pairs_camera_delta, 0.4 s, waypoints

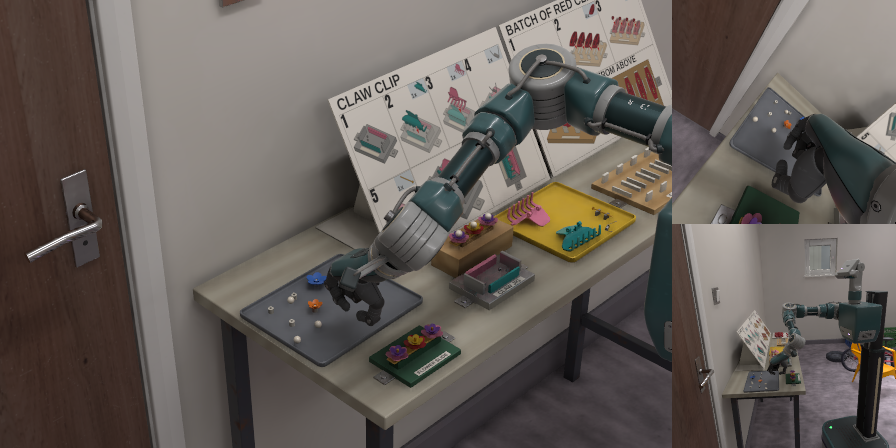R 28 137 1666, 4 81 59, -68 -41 60, 8, tips 17 31 107, 18 64 108, 6 43 74, -10 40 66, -22 39 60. Camera 1056, -2 -85 -53

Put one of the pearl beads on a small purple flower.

position x=-81 y=+17 z=+15 rotation rx=-3.6 ry=-1.4 rz=+1.4 grip=+1 thumb thumb_x=+0 thumb_y=+0 thumb_z=+0 index index_x=+0 index_y=+0 index_z=+0 middle middle_x=+0 middle_y=+0 middle_z=+1 ring ring_x=+0 ring_y=+0 ring_z=+0 little little_x=+0 little_y=+0 little_z=+0
